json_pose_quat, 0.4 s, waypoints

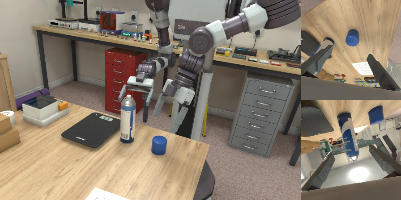R 452 -125 887, 95 22 -24, -22 97 0, 104. L 528 38 878, 31 -21 -93, 56 83 0, 104. Camera 1185 232 1273, -84 -33 -42, -40 91 8
{"right": {"position": [0.452, -0.125, 0.887], "rotation": [0.611, -0.090, 0.784, 0.067], "gripper": 0.104}, "left": {"position": [0.528, 0.038, 0.878], "rotation": [0.183, 0.290, 0.938, -0.057], "gripper": 0.104}}

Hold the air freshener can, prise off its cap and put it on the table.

{"done": true}
